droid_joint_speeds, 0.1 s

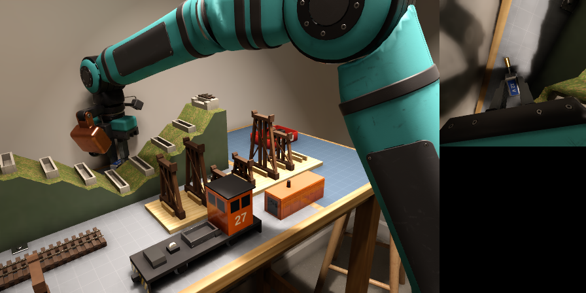R joints -12 21 85 0 74 -109, 843 172 25, 0 0 -100, -86 -51 -1, 23. Camera 105 412 341, 74 -57 -37, -63 -78 -5

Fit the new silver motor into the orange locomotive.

[0.00, -0.02, -0.07, 0.00, 0.09, 0.00, 1.00]
